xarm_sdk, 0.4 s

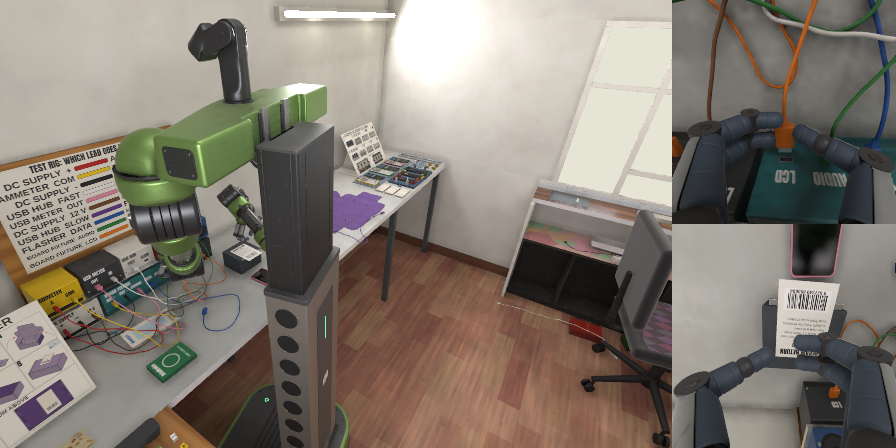R 318 -386 928, 0 0 -100, 11 99 0, 19, tips 0 -19 130, 12 18 130, -12 18 130. L 514 -159 839, 3 -9 -100, 36 93 -7, 11, tips 0 17 127, 12 -9 129, -12 -14 130. Base. Camera -447 716 1757, 28 -82 -50, -94 -33 2
right.set_servo_cartesian([317.7, -385.7, 928.3, 179.8, -0.1, 173.7])
right.set_gripper_position(130)
right.move_thumb(0.0, -18.6, 129.5)
right.move_index(11.5, 17.5, 130.2)
right.move_middle(-11.5, 17.9, 130.2)
left.set_servo_cartesian([514.4, -159.4, 839.4, -175.8, 3.8, 159.0])
left.set_gripper_position(77)
left.move_thumb(0.0, 16.8, 127.2)
left.move_index(11.5, -9.2, 129.3)
left.move_middle(-11.5, -14.2, 130.3)
base.move(0.0, 0.0, 0.0)

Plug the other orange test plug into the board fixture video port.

right.set_servo_cartesian([317.5, -385.5, 928.4, 179.9, -0.1, 173.7])
right.set_gripper_position(132)
right.move_thumb(0.0, -18.6, 129.6)
right.move_index(11.5, 17.4, 130.3)
right.move_middle(-11.5, 17.8, 130.3)
left.set_servo_cartesian([519.2, -160.8, 836.2, -175.9, 3.8, 158.9])
left.set_gripper_position(0)
left.move_thumb(0.0, 11.4, 124.9)
left.move_index(11.5, -6.1, 127.7)
left.move_middle(-11.5, -8.1, 127.2)
base.move(0.1, 0.0, 0.0)
